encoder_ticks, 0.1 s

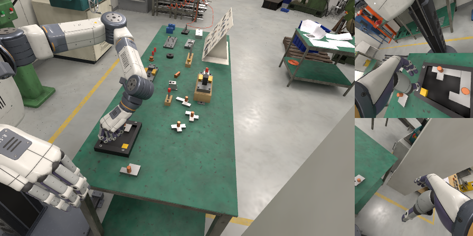R joints 106 51 -73 132 -99 99 -102, 433 -157 315, 0 0 -100, 100 0 0, 96, tips 15 -12 123, 21 106 124, 4 106 125, -13 107 122, -28 104 102. L joints 94 51 -107 110 126 -72 -90, 390 163 85, -1 -1 -100, 73 69 -1, 25, tips 14 -27 125, 24 -67 125, 6 -67 125, -10 -40 66, -21 -38 59. Torso joints 670. Camera 659 -319 677, -6 73 -68, 98 17 9
3257,2628,1221,3545,920,3177,886,96,15,-12,123,21,106,124,4,106,125,-13,107,122,-28,104,102,3114,2632,827,3295,3486,1233,1026,25,14,-27,125,24,-67,125,6,-67,125,-10,-40,66,-21,-38,59,670

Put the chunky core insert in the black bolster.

3260,2627,1223,3542,924,3179,885,96,15,-12,123,21,106,124,4,106,125,-13,107,122,-28,104,102,3110,2527,840,3196,3508,1247,1056,25,15,-27,125,24,-67,126,6,-68,125,-10,-40,65,-21,-39,60,668
